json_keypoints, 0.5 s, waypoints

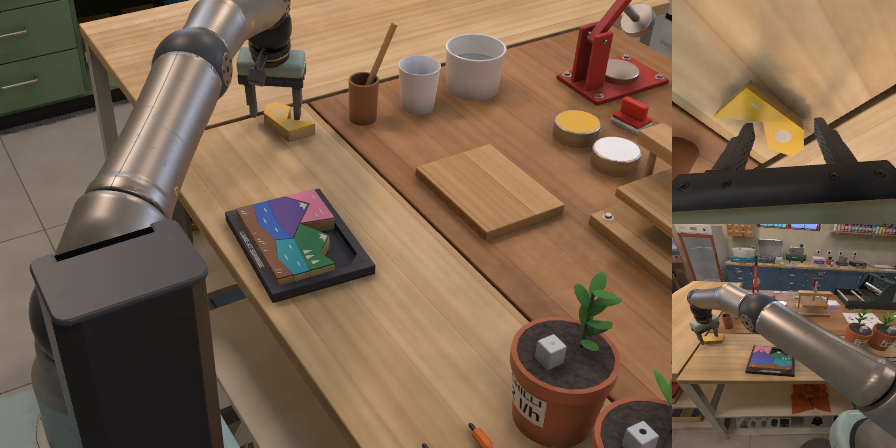R 642 -481 32, 15 -10 -98, 57 82 0, 67. Base. Camera -683 117 889, 70 -38 -61, -48 -88 0
{"arm": {"points": [623.7, -468.9, 150.3, 616.7, -516.8, 32.2, 666.4, -445.4, 32.3]}, "base": [0.0, 0.0, 0.000]}

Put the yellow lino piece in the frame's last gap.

{"arm": {"points": [624.5, -469.2, 150.0, 627.1, -503.5, 32.0, 657.8, -459.4, 32.1]}, "base": [-0.1, 0.0, 0.000]}
